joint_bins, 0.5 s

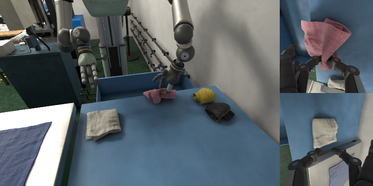R joints 19 11 -16 106 -51 -79 64, 624 -113 999, 61 8 -79, 78 9 61, 24, tips 0 -22 145, 23 102 129, 0 20 146, -23 103 129. L joints 83 23 -117 46 -63 36 -59, 622 227 913, -17 -32 -93, 98 1 -18, 0, tips 0 9 143, 23 -78 145, 0 -8 146, -23 -78 145. Torso joints 861. Base. Camera 1197 2 1378, -77 14 -62, 20 98 -2

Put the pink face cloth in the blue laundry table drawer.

128 128 128 128 128 128 128 49 128 128 128 128 128 128 128 128 128 128 128 128 122 132 134 131 143 113 129 0 128 128 128 128 128 128 128 128 128 128 128 128 128 128 128 128
